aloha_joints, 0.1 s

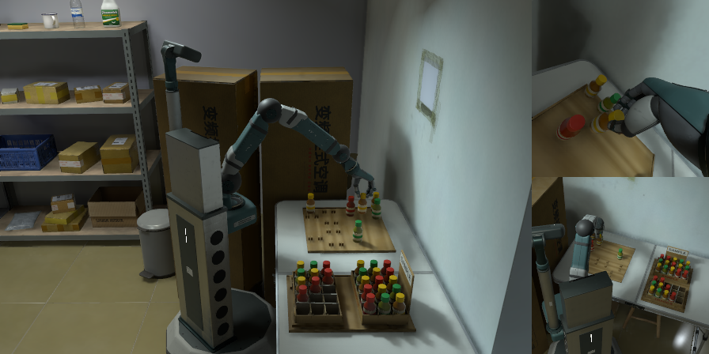R joints 34 26 104 13 0, 559 -317 134, 0 0 -100, 83 -56 0, 20, tips 15 30 125, 22 65 125, 4 64 126. Torso joints 468. Base. Camera -965 -1462 1063, 59 70 -41, 76 -65 -2
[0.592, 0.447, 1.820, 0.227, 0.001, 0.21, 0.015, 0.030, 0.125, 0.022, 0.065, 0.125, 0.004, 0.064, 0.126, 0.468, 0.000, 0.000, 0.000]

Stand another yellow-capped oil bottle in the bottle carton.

[0.621, 0.355, 1.811, 0.328, 0.001, 0.05, 0.015, 0.038, 0.122, 0.021, 0.060, 0.124, 0.004, 0.060, 0.124, 0.468, 0.000, 0.000, 0.000]
